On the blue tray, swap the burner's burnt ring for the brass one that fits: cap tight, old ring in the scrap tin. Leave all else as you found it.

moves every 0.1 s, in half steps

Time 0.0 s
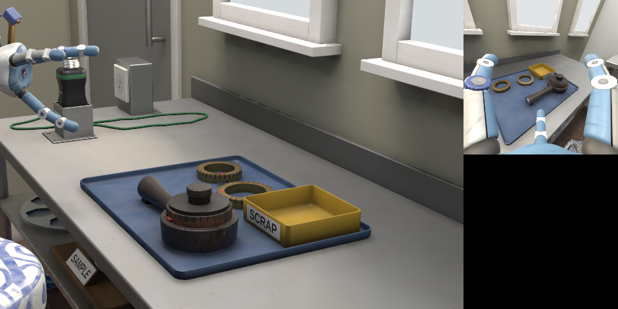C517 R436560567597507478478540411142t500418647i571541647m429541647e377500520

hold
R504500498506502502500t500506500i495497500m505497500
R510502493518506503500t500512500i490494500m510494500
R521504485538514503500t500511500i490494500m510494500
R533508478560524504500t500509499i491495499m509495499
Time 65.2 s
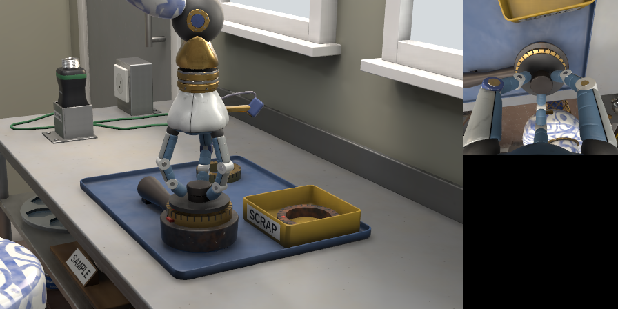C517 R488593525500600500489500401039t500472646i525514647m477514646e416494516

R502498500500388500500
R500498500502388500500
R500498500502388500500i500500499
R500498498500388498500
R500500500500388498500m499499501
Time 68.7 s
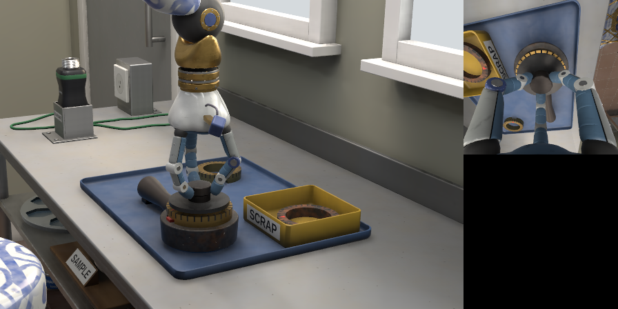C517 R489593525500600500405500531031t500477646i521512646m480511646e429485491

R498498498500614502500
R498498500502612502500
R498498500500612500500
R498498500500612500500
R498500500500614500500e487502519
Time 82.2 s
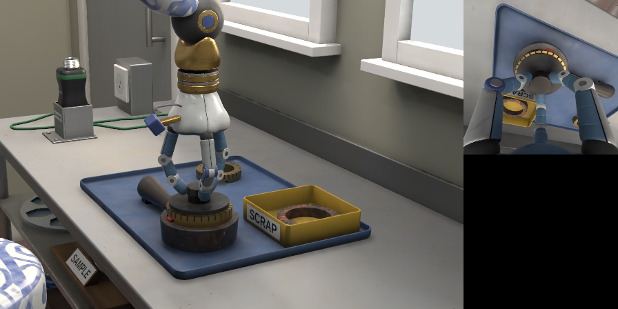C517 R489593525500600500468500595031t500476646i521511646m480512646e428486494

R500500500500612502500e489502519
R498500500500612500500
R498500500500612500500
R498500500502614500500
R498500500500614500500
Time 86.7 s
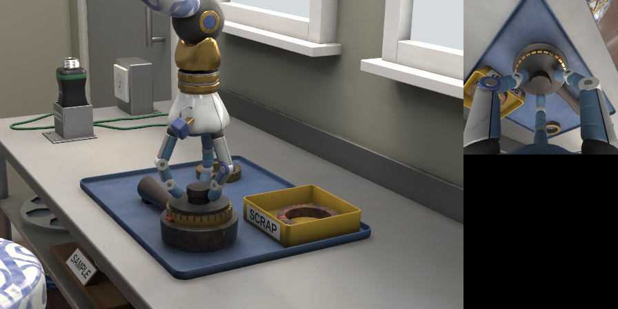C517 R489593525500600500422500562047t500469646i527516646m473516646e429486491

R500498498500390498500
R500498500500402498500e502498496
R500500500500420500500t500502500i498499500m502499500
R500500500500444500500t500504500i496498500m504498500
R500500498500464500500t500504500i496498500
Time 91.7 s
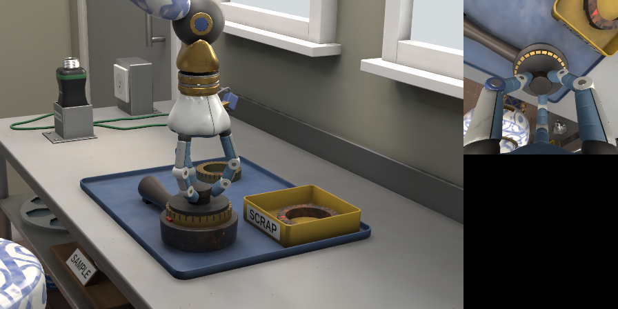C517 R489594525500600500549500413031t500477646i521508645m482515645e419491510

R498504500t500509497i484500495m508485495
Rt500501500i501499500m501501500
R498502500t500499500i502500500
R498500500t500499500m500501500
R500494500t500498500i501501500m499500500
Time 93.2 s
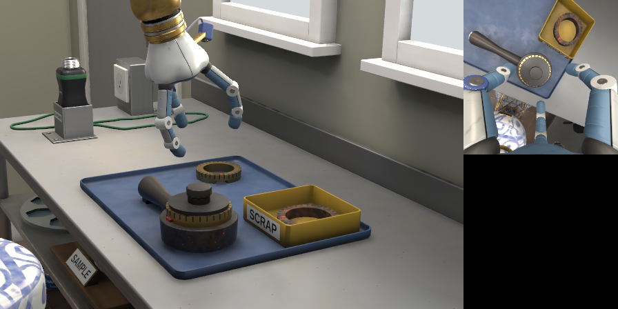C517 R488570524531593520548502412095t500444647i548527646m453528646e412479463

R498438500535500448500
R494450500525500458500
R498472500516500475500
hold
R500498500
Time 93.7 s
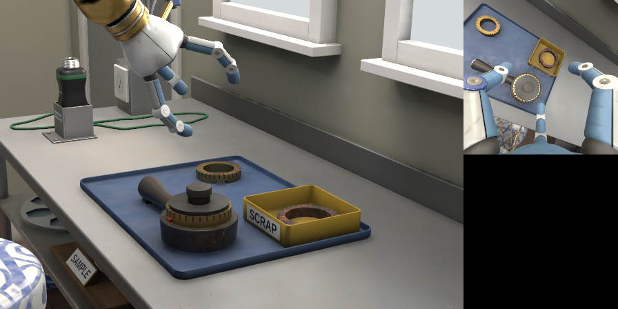C517 R489559525557573537550505413100t500442647i550529646m450529646e403482445

hold
hold
R502500498
hold
hold
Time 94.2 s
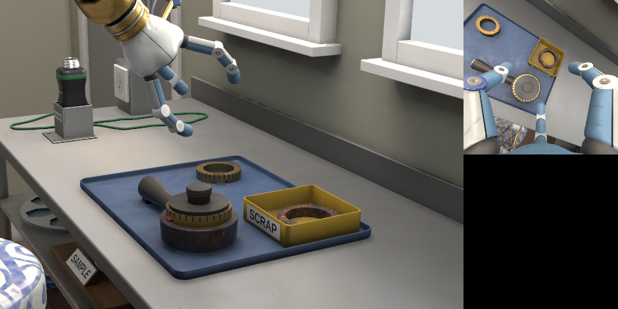C517 R489559525557574537550505413100t500442647i550529646m450529646e403482445

hold
hold
hold
hold
hold
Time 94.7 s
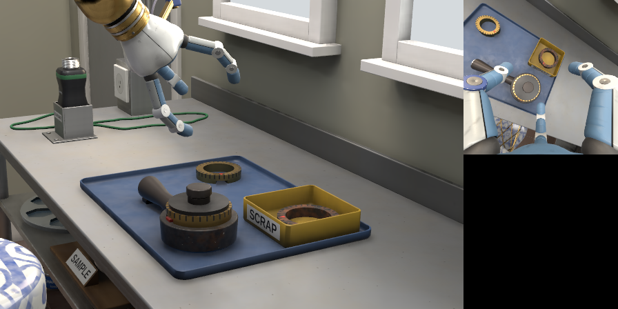C517 R489559525557574537550505413100t500442647i550529646m450529646e403482445

hold
hold
hold
hold
hold
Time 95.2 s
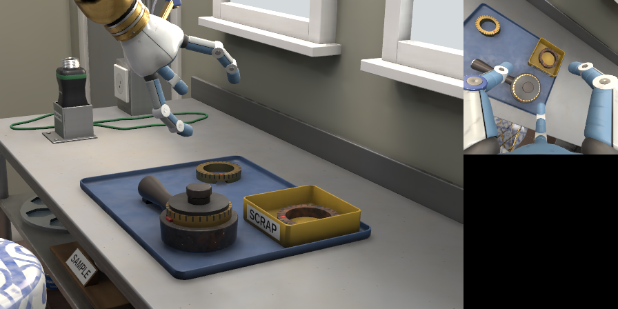C517 R489559525557574537550505413100t500442647i550529646m450529646e403482445

done
